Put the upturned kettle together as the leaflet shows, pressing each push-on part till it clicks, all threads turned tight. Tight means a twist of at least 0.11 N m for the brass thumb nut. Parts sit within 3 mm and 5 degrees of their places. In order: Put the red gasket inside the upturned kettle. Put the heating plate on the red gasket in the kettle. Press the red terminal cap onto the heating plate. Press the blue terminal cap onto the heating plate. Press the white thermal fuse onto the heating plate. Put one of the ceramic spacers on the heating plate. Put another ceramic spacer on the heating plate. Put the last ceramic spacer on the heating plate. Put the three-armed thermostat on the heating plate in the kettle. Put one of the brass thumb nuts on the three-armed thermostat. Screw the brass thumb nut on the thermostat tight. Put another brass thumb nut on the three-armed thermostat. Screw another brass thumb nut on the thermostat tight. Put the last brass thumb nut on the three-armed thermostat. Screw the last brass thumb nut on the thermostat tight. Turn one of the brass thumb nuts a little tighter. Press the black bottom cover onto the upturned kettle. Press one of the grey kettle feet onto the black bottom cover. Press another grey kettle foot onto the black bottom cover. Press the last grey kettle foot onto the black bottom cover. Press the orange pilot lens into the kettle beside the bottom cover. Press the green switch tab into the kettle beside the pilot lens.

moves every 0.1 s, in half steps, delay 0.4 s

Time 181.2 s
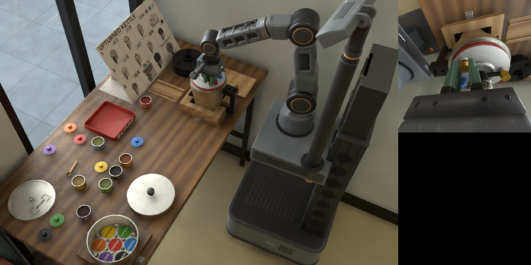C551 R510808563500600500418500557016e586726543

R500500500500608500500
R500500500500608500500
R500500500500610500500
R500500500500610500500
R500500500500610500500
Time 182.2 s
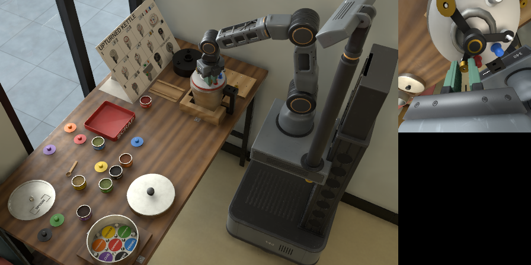C551 R510808563500600500590500544016e586726543

R500500500500608500500
R500500500500608500500
R500500500500610500500
R500500500500610500500
R500498500500602500510
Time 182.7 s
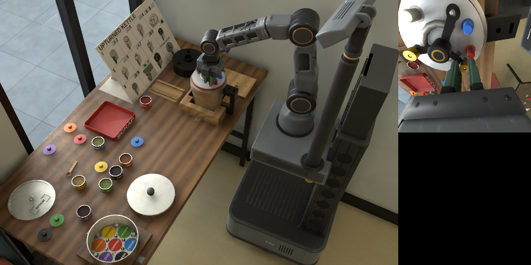C551 R510808563500600500583500444016e586726543

R500498500500564500507
hold
hold
hold
R500500500
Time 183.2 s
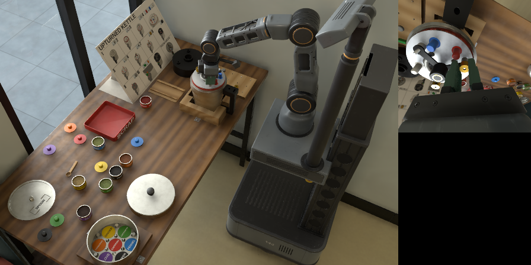C551 R510808563500600500501500400016e586726543

R500502500500492500500
R500500500500454500500
R500500500500414500500
R500500500500394500500
R500500500500390500500
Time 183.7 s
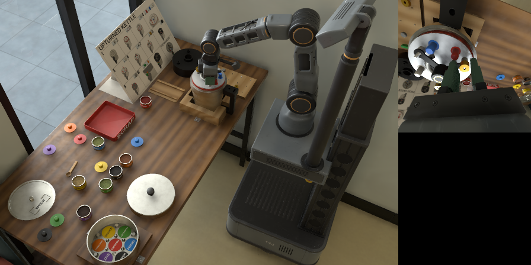C551 R510808563500600500498500400023e586726543

R500500500500390500500
R500500500500390500500
R500500502500390500500
R500500502500390500500
R500500500500390500500
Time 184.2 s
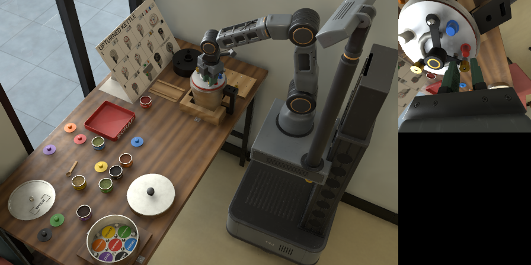C551 R510808563500600500574500433023e586726543

R500498500500392500500
R502498500500392500500
R500500500500390500500
R500500500500390500500
R500500500500390500500
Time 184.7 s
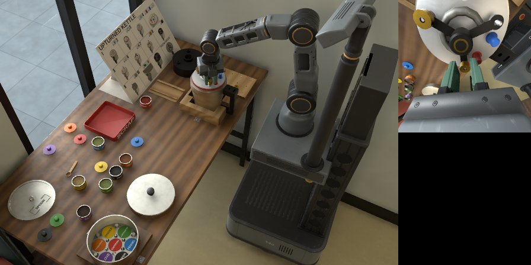C551 R510808563500600500595500530023e586726543

R500500500500390500500
R500500500500390500500
R500500500500390500500
R500500500500390500500
R500500500500392500500
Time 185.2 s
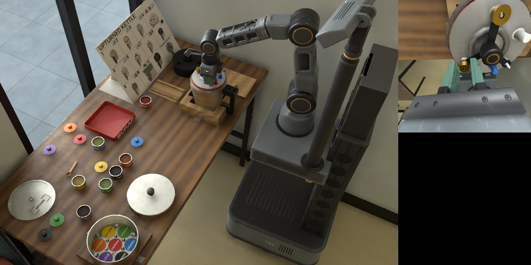C551 R510808563500600500522500598023e586726543

R500500500500390500500
R500500500500390500500
R500500500500390500500
R500500500500390500500
R500498500500398500500
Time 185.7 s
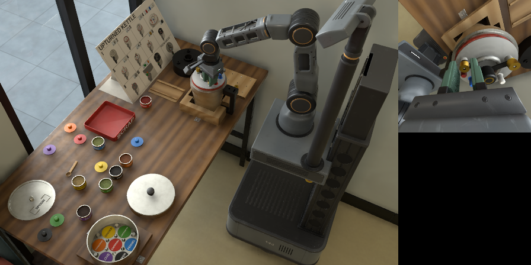C551 R510808563500600500427500568023e586726543

R500498500500438500500
R500500500500478500500
hold
R500500500500500500476
hold
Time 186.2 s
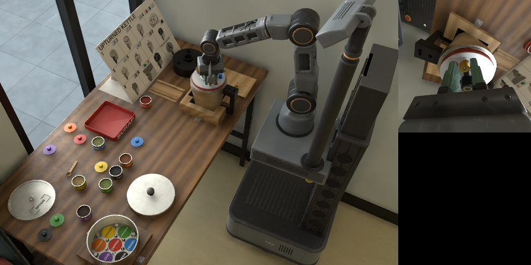C551 R510808563500600500402500478023e586726543

hold
hold
hold
hold
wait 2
R500500500500544500500
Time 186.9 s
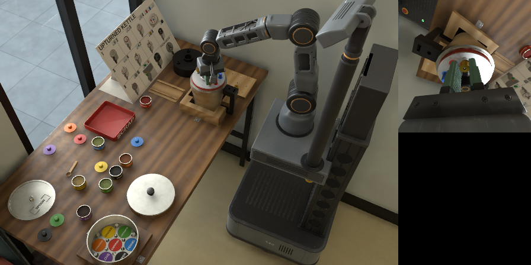C551 R510808563500600500404500474018e586726543

R500500500500588500500
R500500500500602500500
R500500500500602500500
R500500500500602500500
R500500500500602500500
R500500500500602500500
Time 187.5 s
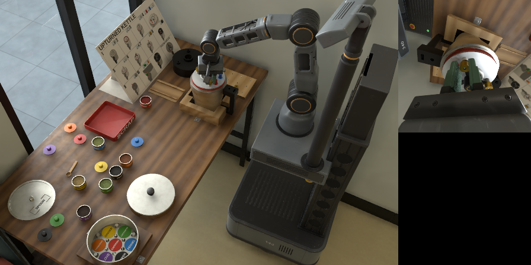C551 R510808563500600500400500506017e586726543

R500500500500602500500
R500500500500602500500
R500500500500602500500
R500500500500602500500
R500500500500602500500
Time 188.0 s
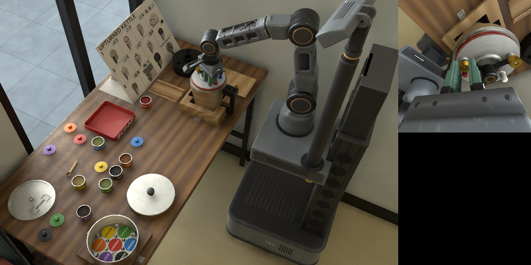C551 R510808563500600500449500586017e586726543

R500500500500604500500
R500500500500602500500
R500500500500602500500
R500500500500602500500
R500500500500604500500
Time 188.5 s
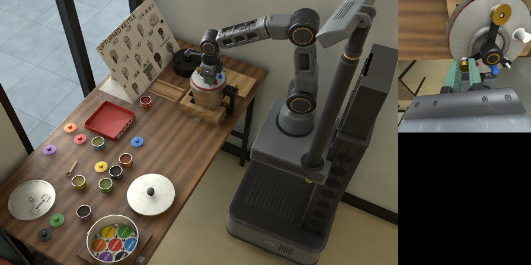C551 R510808563500600500542500591017e586726543

R500500500500604500500
R500500500500602500500
R500500500500594500500
R500500500500560500500
R500500500500522500500
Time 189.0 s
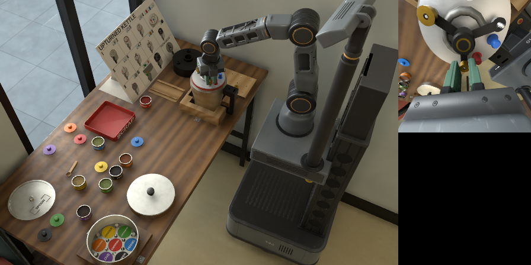C551 R510808563500600500599500517017e586726543

hold
R500500500500502500500
hold
hold
hold
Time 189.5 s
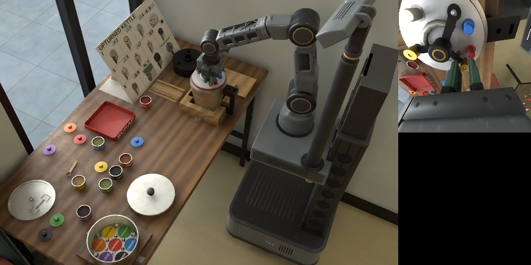C551 R510808563500600500589500454016e586726543

R500500500500500500510
R500500500500500500507
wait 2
R500498500
R500482500
R501464502
R507454506500494500500
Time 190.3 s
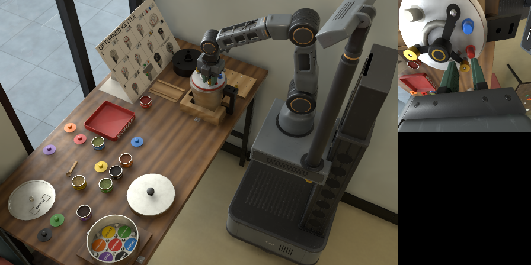C551 R510808563500600500588500453026e586726543

R513450515500484500503
R530460536500466500500
R550474557500450500500
R562496568500438500500
R563514571500432500500
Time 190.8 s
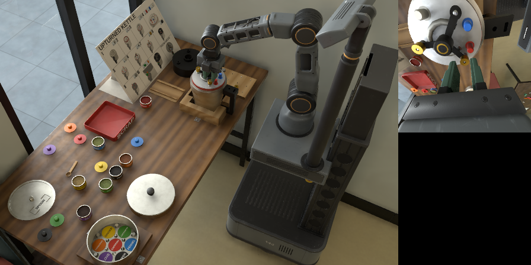C551 R510801563500600500589500455023e589725542

R563528571502428499500
R562536568502428499500
R560544566500430498500
R557552563500436500500
R545552552502448500500
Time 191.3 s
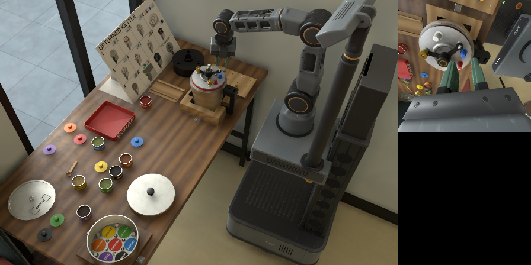C551 R524797578499600499600501502026e597725541

R532550537502462499500
R518556521500480498500
R508568510
R501584502
R500596500
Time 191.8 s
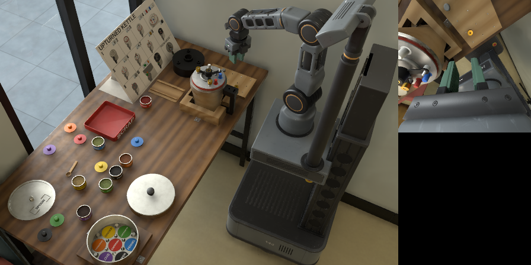C551 R539809596499600499581501559026e596725542

R500596500
R500586500
R500562500
R500536500
R500516498
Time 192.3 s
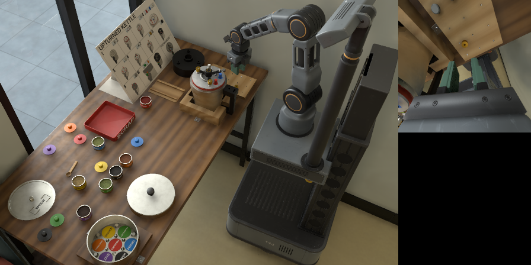C551 R541829599500600499575500566026e588726551

hold
R500500500
hold
R500502502
R500512502502500500500
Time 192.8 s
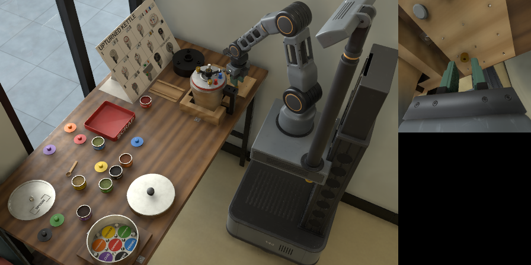C551 R541844598500600499576500565026e580730559

R500522500
R500526500
R500526500
R500520500
R500514500
R500506500
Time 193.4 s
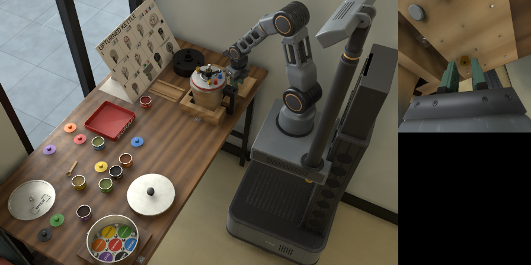C551 R541848599500600500576500565026e578730560

hold
R500500500500500500473
R500500500
hold
hold
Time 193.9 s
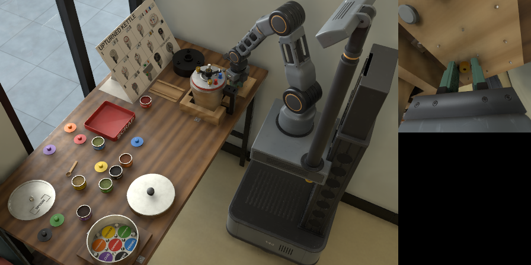C551 R541852599500600500576500565026e576732563

hold
hold
hold
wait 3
R500480500
R500456500
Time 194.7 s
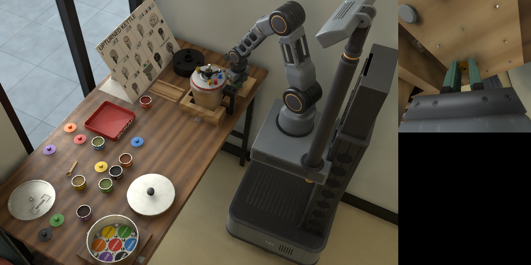C551 R541852599500600500576500565018e576732563

R500428500
R500406500
R500394500
R500396500
R500406500
R500422500500498500500
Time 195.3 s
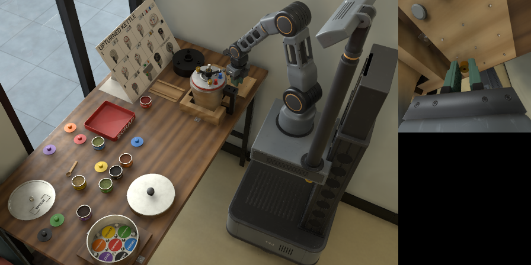C551 R541843599500600501576500565017e581729558

R495442497500490500500
R488456491500480500500
R481456485500458500500
R476450480498438500500
R472448479498430500500
